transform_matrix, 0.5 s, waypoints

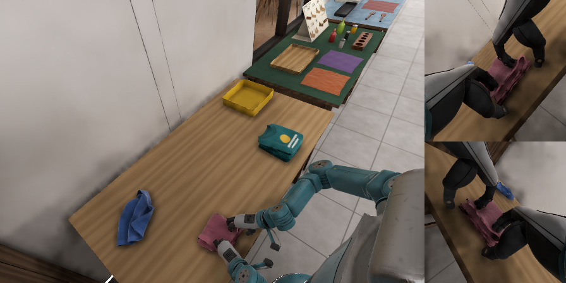R 441 -7 827, 14 7 -99, 91 38 16, 52, tips 15 13 125, 21 80 125, 4 81 126. L 431 94 826, 14 -7 -99, -96 23 -15, 52, tips 15 -13 124, 22 -80 125, 4 -80 125. Base. Camera 290 262 1719, 45 -49 -75, -78 -62 -7
right matrix: -0.383 0.913 0.139 0.441 0.924 0.376 0.072 -0.007 0.014 0.156 -0.988 0.827; gripper: 0.052; thumb: 0.015 0.013 0.125; index: 0.021 0.080 0.125; middle: 0.004 0.081 0.126
left matrix: -0.236 -0.962 0.137 0.431 -0.971 0.228 -0.069 0.094 0.035 -0.149 -0.988 0.826; gripper: 0.052; thumb: 0.015 -0.013 0.124; index: 0.022 -0.080 0.125; middle: 0.004 -0.080 0.125
base: 0.000 0.000 0.000

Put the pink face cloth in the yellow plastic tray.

right matrix: -0.310 0.940 0.143 0.439 0.950 0.304 0.067 -0.008 0.020 0.157 -0.987 0.827; thumb: 0.015 0.013 0.124; middle: 0.005 0.081 0.125
left matrix: -0.311 -0.940 0.141 0.436 -0.950 0.304 -0.069 0.094 0.022 -0.156 -0.988 0.826; thumb: 0.015 -0.014 0.124; index: 0.021 -0.080 0.125
